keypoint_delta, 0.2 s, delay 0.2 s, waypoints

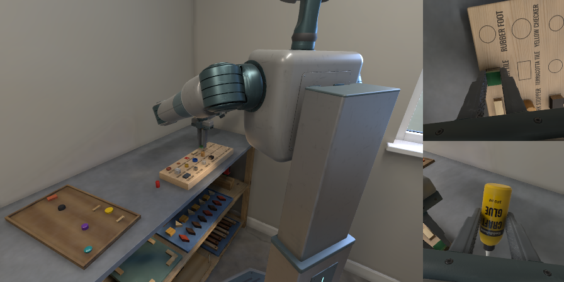R -58 455 1353, -85 49 -19, -6 27 96, 42. L -44 552 1202, 0 100 0, 84 0 -54, 24. Base. Camera 614, 1 40 92, 100 -2 0

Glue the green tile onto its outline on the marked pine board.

R500499499500503506501500497 L500513496496500506503500500
